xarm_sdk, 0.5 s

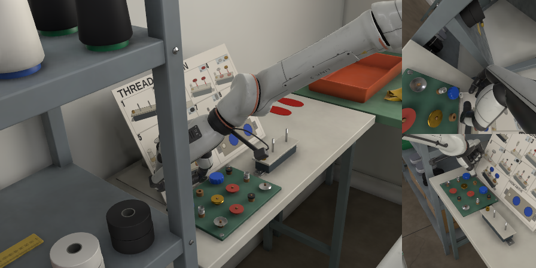R 609 269 48, 39 -10 -91, 39 92 7, 13, tips 24 42 155, 24 91 157, 9 62 105, -14 57 94, -30 55 84. Base. Camera -41 831 656, 62 -62 -48, -72 -69 -5
arm.set_servo_cartesian([609.1, 269.3, 47.9, 175.8, 23.4, 155.1])
arm.set_gripper_position(79)
arm.move_thumb(24.5, 42.4, 154.9)
arm.move_index(24.4, 91.1, 156.6)
arm.move_middle(8.9, 61.6, 105.0)
arm.move_ring(-14.1, 57.2, 93.7)
arm.move_little(-29.9, 55.4, 84.2)
base.move(0.0, 0.0, 0.0)

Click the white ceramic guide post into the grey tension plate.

arm.set_servo_cartesian([616.1, 285.3, 40.5, 179.8, 26.1, 175.2])
arm.set_gripper_position(77)
arm.move_thumb(24.5, 41.8, 155.8)
arm.move_index(24.2, 91.2, 156.6)
arm.move_middle(8.8, 61.7, 104.7)
arm.move_ring(-14.1, 57.2, 93.5)
arm.move_little(-30.3, 55.5, 84.0)
base.move(0.1, -0.1, 0.0)
